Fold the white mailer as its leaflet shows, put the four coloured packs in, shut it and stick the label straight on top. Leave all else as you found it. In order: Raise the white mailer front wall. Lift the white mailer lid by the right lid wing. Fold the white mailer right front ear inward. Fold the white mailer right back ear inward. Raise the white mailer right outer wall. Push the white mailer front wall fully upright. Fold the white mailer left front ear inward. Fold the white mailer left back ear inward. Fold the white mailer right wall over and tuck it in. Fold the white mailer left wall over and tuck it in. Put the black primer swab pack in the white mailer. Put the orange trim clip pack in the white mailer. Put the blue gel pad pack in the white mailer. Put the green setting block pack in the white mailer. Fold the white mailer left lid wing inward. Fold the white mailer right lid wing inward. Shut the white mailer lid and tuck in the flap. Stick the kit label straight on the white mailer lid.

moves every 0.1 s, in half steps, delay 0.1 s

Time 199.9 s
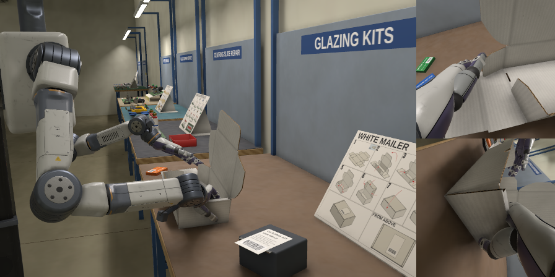C511 R501614533553578534474477594004t514539623i520558623m504558624r487559621l473560609e416568454 L468596603515591461406500466028t556396574i526361602m505346602r483355598l460377586e360577632

hold
Li500497496
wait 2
Lt503502502i500498498
Lt518519512i498507506m500507506r500502502
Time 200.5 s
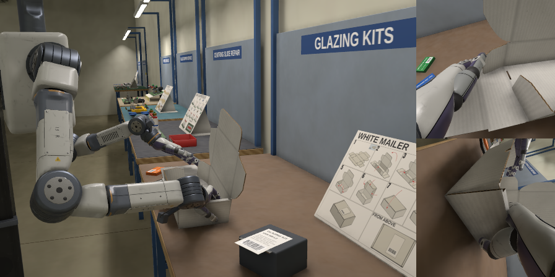C511 R501614533552578535474475593004t514539622i521558624m504559624r487559621l473560609e416568454 L468596603515591461406500466028t556396574i526359601m505346602r483355598l460377586e360577632

Lt521547530i496519515m500517514r502511510l502503503
Lt500575544i495529521m499532520r503518515l505505506
Lt457590540i497527517m499537517r504530519l508512512
Lt445572522m500528509r503522512l509513512
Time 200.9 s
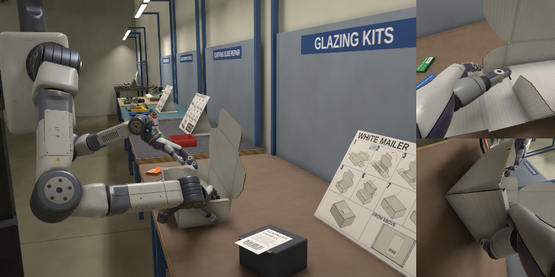C511 R501614533552578535474476593004t514539622i521558624m504559624r487559621l473560609e416568454 L468596603515591461406500466062t572453611i522381618m504371620r485369610l464381590e360577632

Lt457542505m500515503r502517508l506509508
Lt481520497m500506501r501509503
Lt490508497l502504503
Lt494503499m500501500
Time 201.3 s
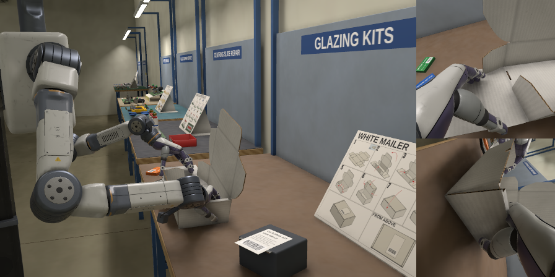C511 R501614533552578535474476593004t514539622i521558624m504559624r487559621l473560609e416568454 L468596603515591461406500466096t521510624i521394624m504393626r488391621l471394601e360577632

R498528505498500496500
R498520505494498496500 Lt498500500
R499512507488498494500 Lt499499501i500502501m500502500r500503500l500502501
R499504507484498494500
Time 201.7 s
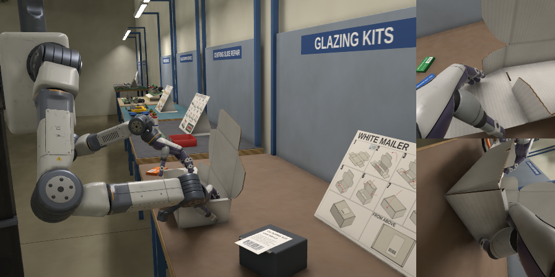C511 R501614534552579532473479594004t514540622i521558624m504559624r487559621l473560609e417568454 L468597603515591461406500465096t515512623i521394624m504394625r488393621l472395602e360577632

R498502505481500493500 L505498496502508499500r500502500
R498506505478500491500 L507490486505522497500
R498508505473500490500t503519492 L509486478507532497500t500495502i500501500r500502500l500501501
R500510504472500491500 L510486475509536496500t500490503i499504501m500502500
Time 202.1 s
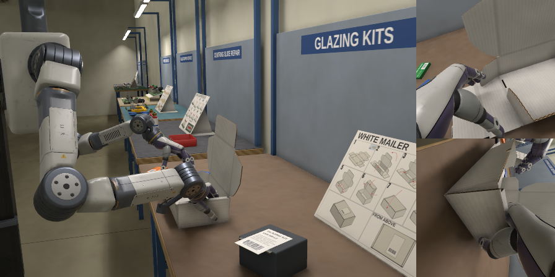C511 R500614534556580520472495596004t515540622i521559624m504559624r487559621l473560609e419566452 L469595601512592462403502475096t515510623i521397625m504395625r488396621l472397603e362576634

R501510502478500495500 L510488475509536496500t500496501i499500500m500501500
L509488478509536496500t500493501i500501500m500502500
R501510497497500499500 L511486477511536495500t500504499i500496499m500501500r500502500l500502501
L511488477511536495500t500494501i500502501m500503500
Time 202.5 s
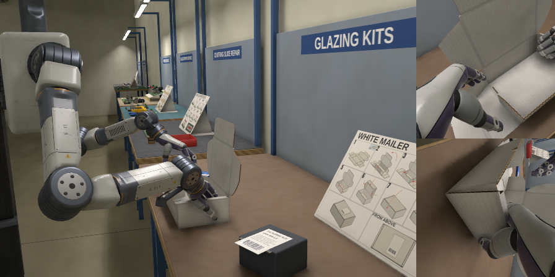C511 R500614535558580510472508596004t515540623i521559624m504559624r487558621l473559609e422567453 L470592596505594466400506502088t515502626i521401626m504397625r488398621l472398604e368573639

L511488477509534496500t500504499i500500499m500503500
L509488476509536496500t500495501i500503501m500501500
L509488476509536496500t500503499i500501499m500503500r500503500l500501501
Rt501519492l500499500 L509488478509534496500t500495501i500502501m500502500
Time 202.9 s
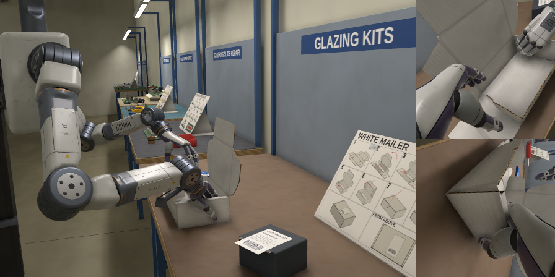C511 R500614535559580511472508596004t515540623i521559624m504559624r487558621l473559609e421567453 L472590592500596473405509529087t515502626i521401626m504400625r488399621l472400605e375568643

L509488478509534496500t500486501i500508501m500505500
L509488478509534496500t500475501i500510501m500506500
L509488478509536496500t500504498i500497498m500502500r500502500l500501500
L509486476509536496500i500495498
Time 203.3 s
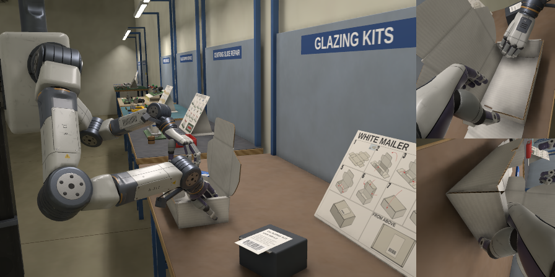C511 R500614535559580511472508596004t515540623i521559624m504559624r487558621l473558609e421567453 L473587587498598480416509553062t515485627i521411628m504405625r488402621l472403606e383564645

L509488476509534496500t500515498i500492498m500499500
L509488476509534496500t500507499i500499499
L509488476509536496500t500499500m500501500r500503500l499499500
L509488478511536495500t500489501i500505501m500503500
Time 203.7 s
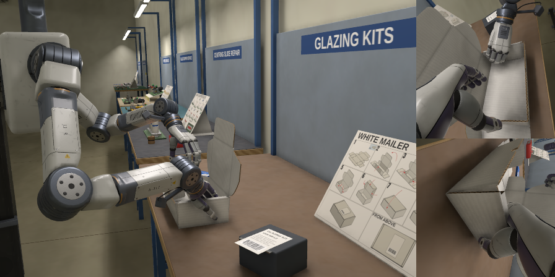C511 R500614535559580511472508596004t515540623i521559624m504559624r487558621l473558609e421567453 L475584582497599487433507574081t515501625i521404625m504405625r488404621l473407608e391560644

L510488475511534495500t500497500i500502500m500501500
L510486475509534496500t500489500i500507501m500504500
L508486474510536498500t500502500i500499500m500501500r500502500l500501500
L509486476509536496500t500492500i500504500m500504500
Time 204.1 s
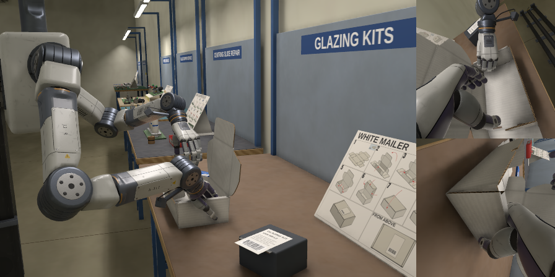C511 R500614535559580511472508596004t515540623i521559624m504559624r487558621l473558609e421567453 L476581578498600496455503589068t515492625i521409626m504408625r488407621l472406607e400555642

L508490479507526497500t500506499i500500499m500501500
L504496489504512498500
hold
L503500501
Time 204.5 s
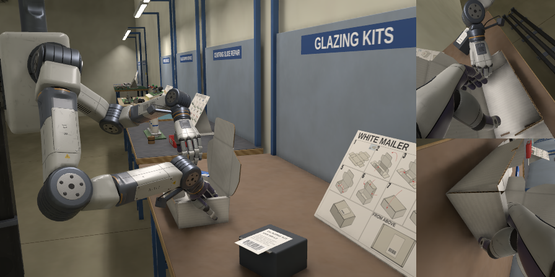C511 R500614535559580511472508596004t515540623i521559624m504559624r487558621l473558609e421567453 L477579574500600500469500595071t515495624i521410625m504409625r488408621l472407607e406551639

hold
Rt502528486i499485494m500492497 L507520492
Rt502530484i499484493r501497499 L512554479500502500500
Rt503531483i500483493m500490496l500499500 L518582467500504500500
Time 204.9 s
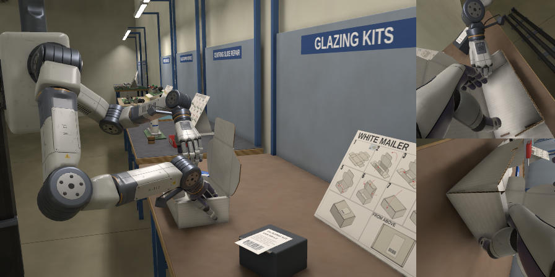C511 R500614535559580511472508596004t515540622i520559624m504559624r487558621l473558609e421566453 L478582574500600500469500595073t515497624i521409625m504409625r488408621l472407607e406551639

Rt503531483 L524598462500504500500
L524600462500504500500
L521602461500506500500
L517588470e515502466
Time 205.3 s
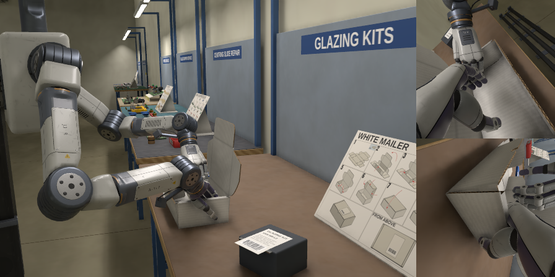C511 R500614535559580511472508596003t515540622i522559624m504558624r488558621l473557609e421567453 L482602566499600500473500596073t515497624i521409625m504409625r488408621l472407607e407556629

L510570484e514494487
L505548497e508492498
L502532499e504496500
L502522499e503496501
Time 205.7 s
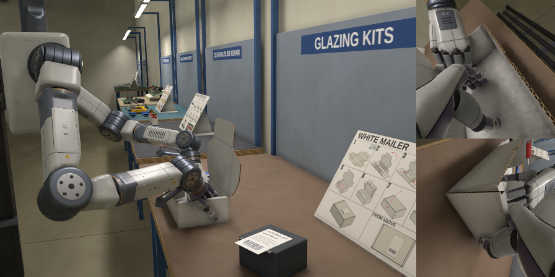C511 R500614535559580511472508596003t515540622i522559624m504558624r488558621l473557609e421567453 L484616562500600500474500596073t515497624i521409625m504409625r488408621l472407607e410556624

L501522502e503498501
L499530503e504498498
L500538504m499497501e503500496
R501508497504502505500 L501540506t499498501i501499500m499496501e500504496
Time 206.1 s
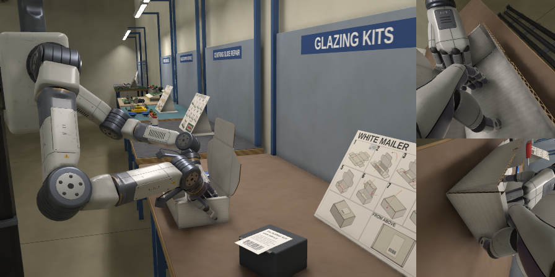C511 R500614535559580511472508596003t515540622i522559624m504558624r488558621l473557609e421567453 L484616562501600499474501597073t516499624i521410625m505412625r488408621l472407607e411554624

R499506498517504508500 L499542507i501498500m499494501e495508494
R500502500527504510500 Li500497500
R500500500531506510500 Lt498496501m499493502
R500502500528506509500l500497499 Lt497495501i499496501m499492502
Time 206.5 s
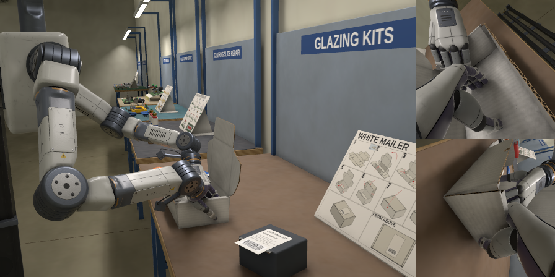C511 R500613535556580520475494597004t514539623i522557624m504558625r488559622l473560610e420566453 L485616561501600499474501597073t517500624i522412625m505412625r488408621l472407607e412553625

R500506500525504506500t504533482i498486494 Li499495501
R501512497523502502500 Lt497494500i499495500m498491501
R501518497520500500500t506535482i498490495m501492496l501493498 Li499495499
R503524496517498499500i499491496 Lt498496500i500498499m499497500
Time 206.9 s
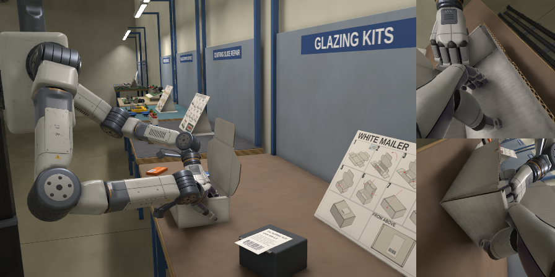C511 R500614535555578529479479596004t512537623i521554623m504557624r488560622l473563610e416567453 L484616562501600499474501597073t516498624i521410626m504410625r488408621l472407607e412553625

R503528496515496499500i499492496m501494497 Lt499492500i500503500m500501500
R502532495t508536481i500490495m500492496r500494498l500494499 Lt500491501i500504501
R504536494513494500500 Lt500493501i500503501
R502538495 Lt500494501i500502500m500500501
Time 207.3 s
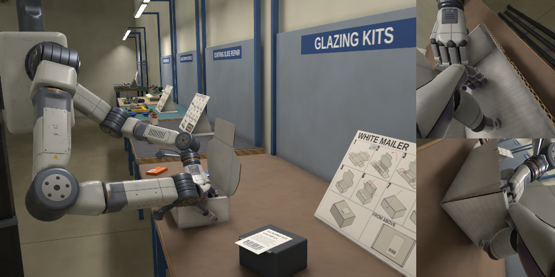C511 R500613535556577530479478595004t512536624i521553623m504556624r487560622l473563610e416567453 L484616562501600499474501596073t516498624i521410626m504410625r488408621l472407607e412553624

R502540495t507537481r501494498 Lt500496501i500501500
hold
Rl499494499 Lt500497500
Lm500499500
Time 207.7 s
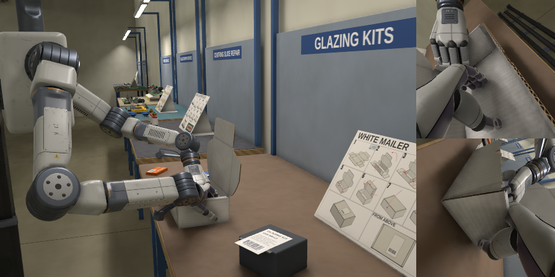C511 R500613535557576531477479595004t514536624i522553622m504556624r488559622l474562610e417567452 L484616562501600500474501596073t515499624i521410625m504411625r488408621l472407607e412553624

hold
Lt500497501
Rt503520493i499495498m500497499r500497499l500498499 Li500499500
R501544493515500513500t499500500i500499500m500499500r500501500l500501500 Lm500499501
Rt499500500i500501500m500501500 Lt500498500
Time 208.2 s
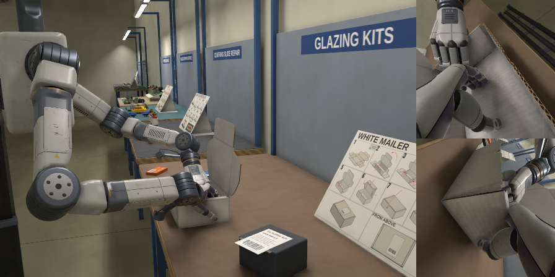C511 R500613536557576531477479595005t514535624i522553622m504556624r488559622l474561610e417567452 L484616562501600500474501596073t515499624i521410625m504411625r488408621l472407607e412553624

R502546495514502511500t500501500i500500499m500500499
R501546493r500499500l500499500
R503546492511498504500t503502500i499505503m500502501l499499499
R503546492507498501500t504507499i499506503m501501501r500496500l499497499
